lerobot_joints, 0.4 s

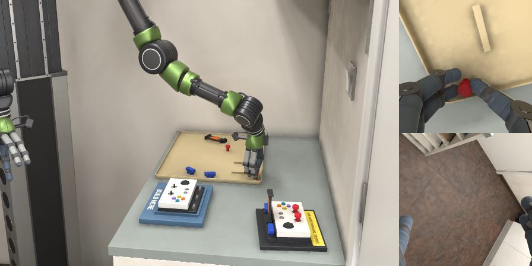R joints 0 -35 130 0 -99 0, 310 -221 1003, 58 0 -82, 82 0 58, 126, tips 0 -75 146, 12 74 147, -12 74 147. L joints 27 23 48 -40 -70 -85, 498 503 859, 1 -4 -100, -32 95 -4, 10, tips 0 14 146, 12 -13 146, -12 -14 147. Torso joints 823. Base. Camera 1600 -653 1534, -73 61 -32, 64 77 0
{"right_j1.pos": -0.1, "right_j2.pos": -35.5, "right_j3.pos": 129.9, "right_j4.pos": -0.1, "right_j5.pos": -99.0, "right_j6.pos": 0.4, "right_grip.pos": 100, "right_thumb_x.pos": 0.0, "right_thumb_y.pos": -74.9, "right_thumb_z.pos": 145.6, "right_index_x.pos": 11.5, "right_index_y.pos": 73.7, "right_index_z.pos": 146.7, "right_middle_x.pos": -11.5, "right_middle_y.pos": 73.7, "right_middle_z.pos": 146.7, "left_j1.pos": 27.1, "left_j2.pos": 22.6, "left_j3.pos": 48.2, "left_j4.pos": -40.2, "left_j5.pos": -69.7, "left_j6.pos": -84.5, "left_grip.pos": 8, "left_thumb_x.pos": 0.0, "left_thumb_y.pos": 14.2, "left_thumb_z.pos": 145.8, "left_index_x.pos": 11.5, "left_index_y.pos": -13.2, "left_index_z.pos": 146.4, "left_middle_x.pos": -11.5, "left_middle_y.pos": -13.5, "left_middle_z.pos": 147.3, "t1.pos": 823.2, "forward.pos": 0.0, "left.pos": 0.0, "turn_left.pos": 0.0}

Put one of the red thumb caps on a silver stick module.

{"right_j1.pos": -0.1, "right_j2.pos": -35.5, "right_j3.pos": 129.9, "right_j4.pos": -0.1, "right_j5.pos": -99.0, "right_j6.pos": 0.3, "right_grip.pos": 100, "right_thumb_x.pos": 0.0, "right_thumb_y.pos": -74.8, "right_thumb_z.pos": 145.6, "right_index_x.pos": 11.5, "right_index_y.pos": 73.6, "right_index_z.pos": 146.8, "right_middle_x.pos": -11.5, "right_middle_y.pos": 73.6, "right_middle_z.pos": 146.8, "left_j1.pos": 26.7, "left_j2.pos": 19.5, "left_j3.pos": 58.3, "left_j4.pos": -38.8, "left_j5.pos": -75.3, "left_j6.pos": -89.1, "left_grip.pos": 0, "left_thumb_x.pos": 0.0, "left_thumb_y.pos": 9.6, "left_thumb_z.pos": 144.4, "left_index_x.pos": 11.5, "left_index_y.pos": -13.0, "left_index_z.pos": 146.5, "left_middle_x.pos": -11.5, "left_middle_y.pos": -4.7, "left_middle_z.pos": 144.0, "t1.pos": 823.2, "forward.pos": 0.0, "left.pos": 0.0, "turn_left.pos": 0.0}
